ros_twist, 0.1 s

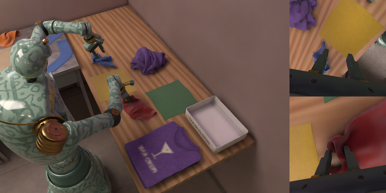R 506 113 818, 35 0 -94, 1 -100 0, 31. L 437 343 1053, 26 1 -97, -90 -35 -25, 44. Base. Camera 198 -813 1984, 27 58 -77, 89 -45 -3

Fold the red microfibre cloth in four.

right_twist: {linear: {x: -0.002, y: 0.009, z: -0.001}, angular: {x: 0.00, y: 0.00, z: 0.00}}
right_gripper: {position: 0.041}
left_twist: {linear: {x: 0.000, y: 0.000, z: 0.000}, angular: {x: 0.00, y: 0.00, z: 0.00}}
left_gripper: {position: 0.044}
cmd_vel: {linear: {x: 0.000, y: 0.000}, angular: {z: 0.00}}
